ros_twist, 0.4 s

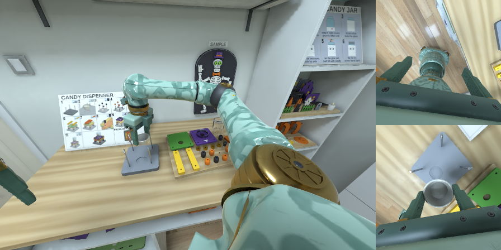R 522 -339 160, 13 3 -99, 16 -99 -1, 61. L 412 18 285, 0 0 -100, 0 -100 0, 110. Base. Head -60 32. Camera 144 -77 479, 43 -73 -53, -86 -51 0

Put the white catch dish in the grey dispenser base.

right_twist: {linear: {x: 0.019, y: 0.035, z: -0.002}, angular: {x: 0.00, y: 0.00, z: 0.16}}
right_gripper: {position: 0.058}
left_twist: {linear: {x: 0.000, y: 0.000, z: 0.000}, angular: {x: 0.00, y: 0.00, z: 0.00}}
left_gripper: {position: 0.110}
cmd_vel: {linear: {x: 0.000, y: 0.000}, angular: {z: 0.000}}
head: {pan: 0.00, tilt: 0.00}
